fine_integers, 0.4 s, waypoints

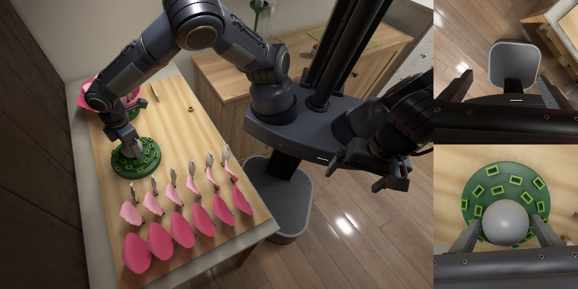R 381 -543 91, 0 0 -100, 37 93 0, 80. L 302 101 203, 0 0 -100, 0 -100 0, 100. Base. Camera 666 -121 684, -55 -22 -80, -39 92 2
38071,-54305,9067,-5912,-30836,-51,7989,30161,10060,20306,-31397,-14,58,10000,0,0,0

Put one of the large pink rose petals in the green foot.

38046,-54302,9656,-5909,-30845,-38,8596,30160,10050,20310,-31402,-13,52,10000,-6,-4,4
